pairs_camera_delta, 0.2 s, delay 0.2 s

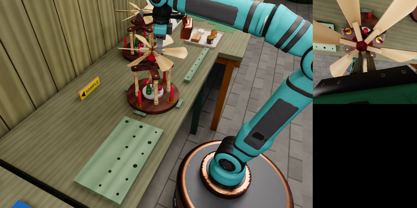R 14 -230 940, -3 72 69, 9 -69 72, 11. Camera 742, 0 -73 -68

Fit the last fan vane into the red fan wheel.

position x=+1 y=-1 z=+0 rotation rx=-0.5 ry=+1.0 rz=-1.8 grip=-11
